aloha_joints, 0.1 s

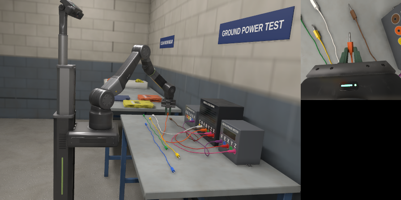R joints -37 53 71 18 41 -47, 581 369 925, 10 33 -94, 95 -31 0, 17. Torso joints 512. Base. Camera 84 -1546 1370, 18 97 -17, 98 -17 7
[-0.642, 0.919, 1.236, 0.313, 0.719, -0.824, 0.15, 0.512, 0.000, 0.000, 0.000]

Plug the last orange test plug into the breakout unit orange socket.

[-0.656, 0.896, 1.255, 0.242, 0.685, -0.609, 0.00, 0.512, 0.000, 0.000, 0.000]
